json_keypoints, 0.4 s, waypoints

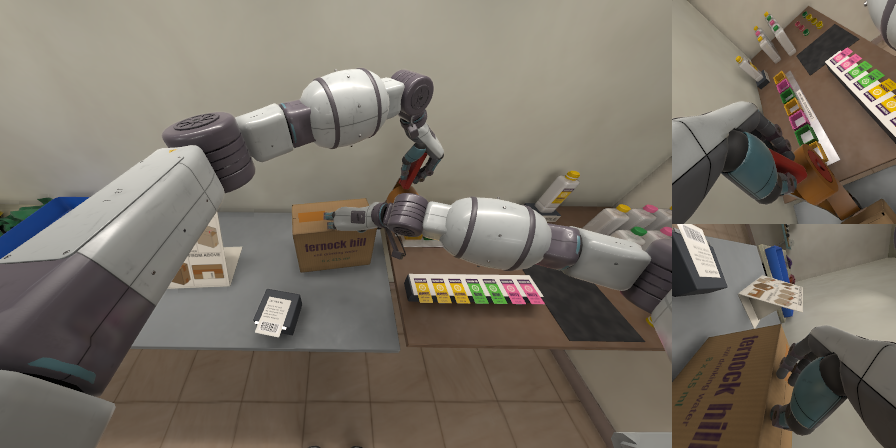R 646 -27 1012, 68 12 -72, -2 99 15, 40, tips 21 28 153, 34 88 154, 9 88 154. L 733 -238 1134, 13 20 -97, -12 98 19, 16, tips 22 -37 153, 34 -73 154, 9 -73 155. Base. Head 0 46. Camera 129 0 1534, 70 0 -72, 0 -100 0
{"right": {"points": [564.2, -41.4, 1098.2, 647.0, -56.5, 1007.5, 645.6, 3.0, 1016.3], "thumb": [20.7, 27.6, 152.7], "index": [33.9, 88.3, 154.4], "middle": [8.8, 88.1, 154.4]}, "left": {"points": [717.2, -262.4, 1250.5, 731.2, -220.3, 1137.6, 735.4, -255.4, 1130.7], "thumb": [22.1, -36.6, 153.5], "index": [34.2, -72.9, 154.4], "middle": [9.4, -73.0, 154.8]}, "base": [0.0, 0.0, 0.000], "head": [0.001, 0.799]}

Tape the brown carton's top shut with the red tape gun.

{"right": {"points": [566.0, -40.2, 1086.0, 646.2, -57.0, 993.3, 645.6, 2.8, 1001.6], "thumb": [33.2, 27.3, 153.9], "index": [34.9, 89.2, 155.4], "middle": [8.5, 88.3, 154.3]}, "left": {"points": [715.3, -234.1, 1253.3, 730.2, -190.4, 1142.0, 732.3, -210.2, 1136.4], "thumb": [28.0, -66.9, 143.3], "index": [29.8, -51.7, 144.5], "middle": [8.5, -63.4, 150.8]}, "base": [0.1, 0.0, 0.000], "head": [0.004, 0.800]}
